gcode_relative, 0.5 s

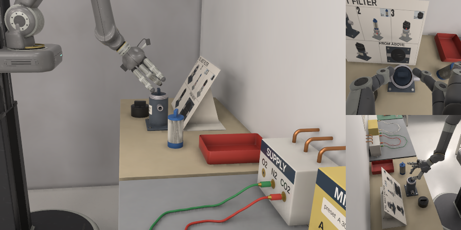R 569 10 207, 72 -2 -69, -2 -100 1, 45, tips 0 -35 176, 30 122 159, 0 34 178, -30 123 159. Base. Camera 430 -1439 508, 14 94 -30, 99 -14 2

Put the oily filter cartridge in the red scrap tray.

G91 G1 X-0.1 Y-0.2 Z-24.9 A0.0 B0.0 C-1.0 S45.9
